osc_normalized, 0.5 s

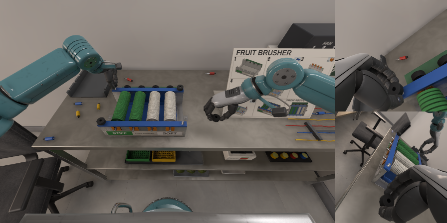R 422 -180 972, 0 0 -100, 22 98 0, 22, tips 15 27 124, 24 64 125, 6 64 125. L 601 244 982, 0 0 -100, -98 -19 0, 20, tips 15 -27 124, 25 -63 125, 6 -62 125. Base. Head 0 52. Camera 143 0 1357, 62 0 -78, 0 -100 0

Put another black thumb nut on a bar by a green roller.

[0.000, 0.000, 0.000, 0.000, 0.000, 0.000, 0.85, 0.000, 0.000, 0.000, 0.000, 0.000, 0.000, 0.000, 0.000, 0.000, 0.010, 0.016, -0.047, -0.041, -0.027, -0.012, 0.89, 0.000, 0.000, 0.000, 0.000, 0.000, 0.000, 0.000, 0.000, 0.000, 0.000, 0.000, 0.000, 0.000, 0.000]
